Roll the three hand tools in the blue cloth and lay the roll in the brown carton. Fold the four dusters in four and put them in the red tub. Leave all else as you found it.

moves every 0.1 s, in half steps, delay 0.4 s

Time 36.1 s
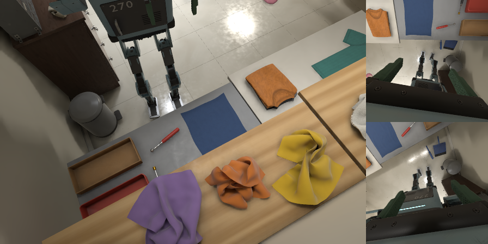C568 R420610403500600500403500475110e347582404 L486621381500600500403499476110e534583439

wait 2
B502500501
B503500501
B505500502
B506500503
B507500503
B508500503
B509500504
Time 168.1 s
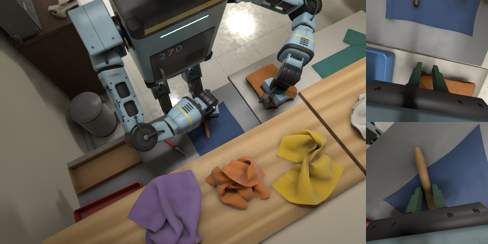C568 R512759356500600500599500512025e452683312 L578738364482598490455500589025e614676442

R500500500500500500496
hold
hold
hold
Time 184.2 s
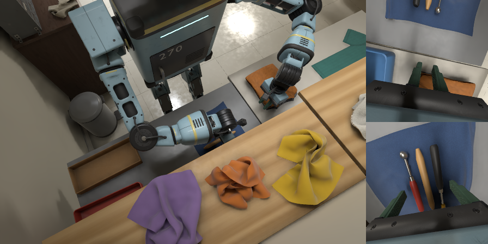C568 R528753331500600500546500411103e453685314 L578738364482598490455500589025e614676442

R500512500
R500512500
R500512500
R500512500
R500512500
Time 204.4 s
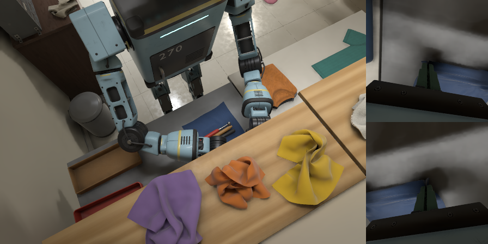C568 R522756300504600492411500454003e443693317 L563756318504600491411500455003e562711400

hold
hold
R494502498499502502527 L506502502501500498527
R493502496 L507502504
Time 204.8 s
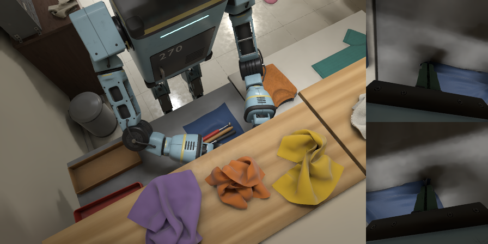C568 R523759298503600496411501454003e447693318 L564759316501600495411499454003e562709396

R493502496 L507500504
R496500499 L505500504
R494500500 L505500504
R496500499 L506500502
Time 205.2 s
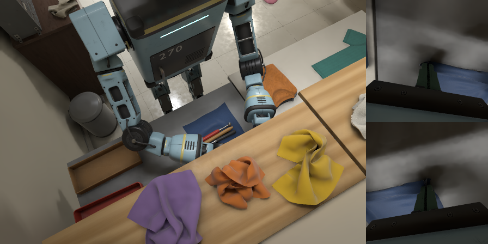C568 R522759298503600496411500455003e446693318 L564759316501600495411499455006e562709396

R494500498 L504500501
L504500501
hold
R500500500
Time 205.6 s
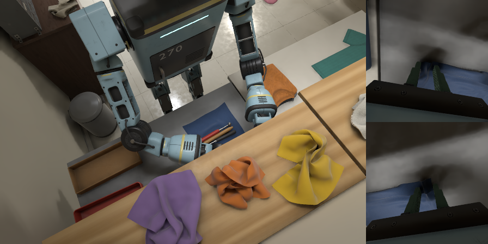C568 R521759297502600495411500455030e445693317 L565759317502600496411500455030e563709397

hold
hold
R495484506498500499500 L501484508497500497500
R491468511497500497500 L500468516494500498500
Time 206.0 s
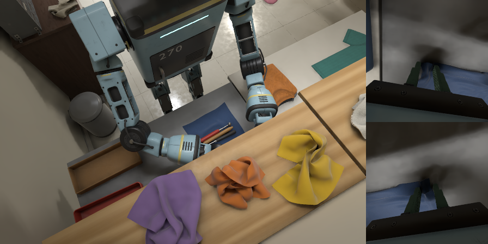C568 R520759297502600495411500455030e445693317 L566759317502600496411500455030e563709397

R490462512494500498500 L497464519494500498500
R493464512494500498500 L499468517495500496500
R496478507 L501480511e511502512
L500494503
R500500500500500500500
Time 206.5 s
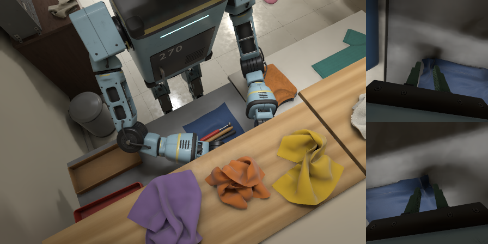C568 R519756298503600494411500455030e442693316 L566756319503600493411500455030e564711400

hold
R496498505 L498498506
R483492530498500499500e477502496 L482490534497500500500
R468482557 L466482565
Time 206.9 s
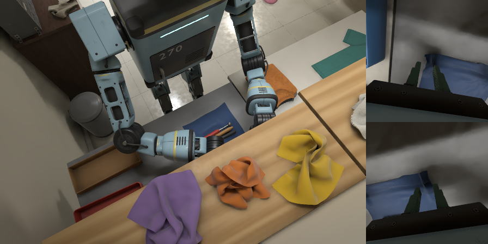C568 R518751300504600491411500455030e439693315 L566751321505599491411500455030e566711403

R459480570498500499500 L459482580498500499500
R458486572497500497500 L459484580497500497500
R460494573 L459492580
R460496573 L459496580
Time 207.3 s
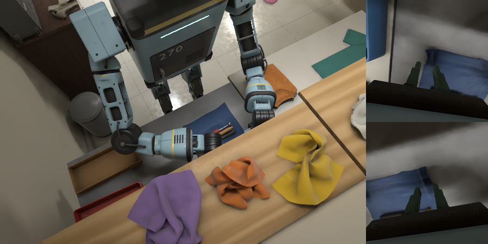C568 R516749304505599491411500455030e437693315 L564750326505599490411500455030e565713405

R460502576502500501500e472514515 L456502581
R458508577503500503500e474514515 L454508579503500503500
R458512577505500504500 L451512577506500502500
R457518579 L450518575506500502500
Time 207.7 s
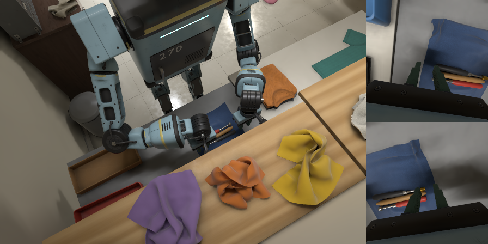C568 R508747318506599489411500455030e427696317 L556747342506599488411500455030e563719421

R458522577503500503500 L448522574
R461526574506500502500 L449524570503500503500
R476516545 L468516541
R491506514 L490506512
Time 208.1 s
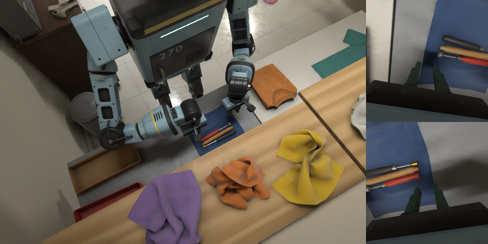C568 R497748337505599491411500455030e421700321 L544749362505599490411500455030e559722435

hold
hold
R500508503 L499508502
R499516504 L497516503
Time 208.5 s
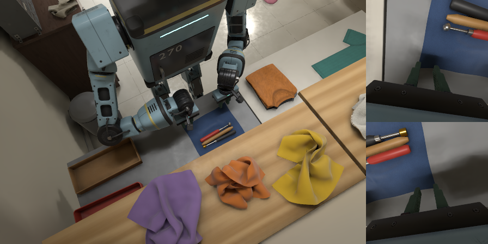C568 R491752349504600493411500455030e416705327 L536753373504600492411500455030e555722448

R496520505 L496520505
R496520505 L496520502
R496520505 L496520502
R497520503 L496518505
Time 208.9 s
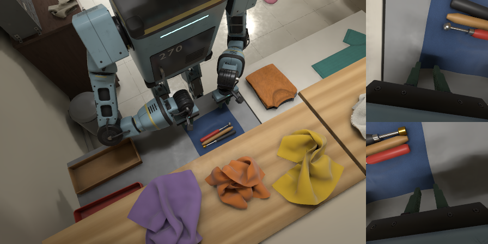C568 R490754350504600493411500455030e416705327 L535754373504600492411500455030e555722448

R499512502 L497510503
hold
hold
hold
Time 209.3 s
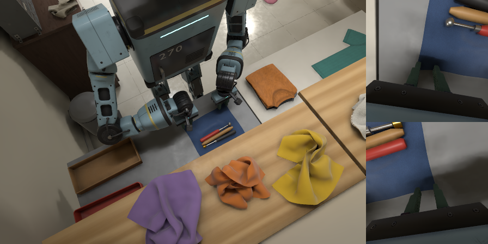C568 R490758351504600493411500455030e415706329 L535758374504600492411500455030e555722450

L500502500
R500502500 L500504500
R500506500 L500504500
R500506500 L500504500
R500504500 L500504500
R500504500 L501504498
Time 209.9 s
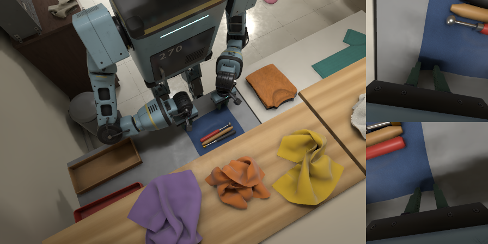C568 R490759351504600493411500455030e414707329 L534759374504600492411500455030e555722451

R500504500 L501504498
R500506500 L500506500
hold
hold
